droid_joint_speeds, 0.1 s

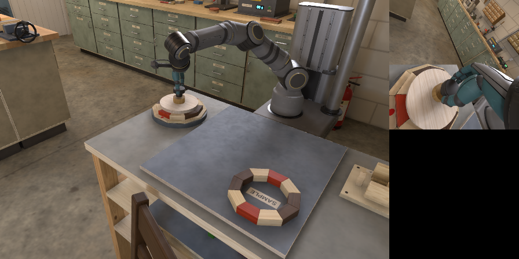R joints -133 -46 -133 56 -59 114 129, 443 -273 103, 0 1 -100, -82 -58 0, 38, tips 12 12 105, 18 63 105, 3 63 105. Torso joints 428. Base. Camera 1136 350 535, -66 -52 -55, -63 78 1

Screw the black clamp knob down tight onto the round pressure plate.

[0.84, 0.76, 0.53, 1.46, -0.24, -1.30, -1.15, 0.50, -0.005, -0.019, 0.000, 0.001, 0.017, -0.001, -0.002, 0.013, -0.001, 0.000, 0.000, 0.000, 0.00]
